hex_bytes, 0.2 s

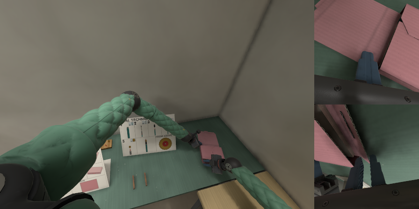R 348 885 405, -43 79 43, -16 41 -90, 14. L 358 894 568, 72 68 13, 16 1 -99, 0. Base. Camera 910, 0 64 77, 100 0 0

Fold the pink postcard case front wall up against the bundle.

7E086E7B475F809868E017FE7FB806800800800FF3800800800
